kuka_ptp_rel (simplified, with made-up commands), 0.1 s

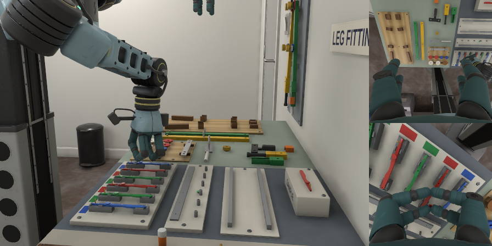R joints 52 50 -94 117 55 -77 -49, 313 -172 30, -7 -5 -100, -53 85 -1, 0, tips 19 -7 108, 19 7 109, -19 8 109, -19 -8 109. L joints 114 39 -92 102 -68 99 -25, 434 125 409, 0 0 -100, 0 -100 0, 112, tips 19 66 131, 19 -66 131, -19 -66 131, -19 66 131. Torso joints 800. Base. Camera 515 -957 316, -13 97 -23, 99 13 -1

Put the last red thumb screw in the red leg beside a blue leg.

R: PTP_REL {A1 0.16, A2 0.71, A3 -1.68, A4 1.17, A5 -1.66, A6 0.57, A7 -5.88}
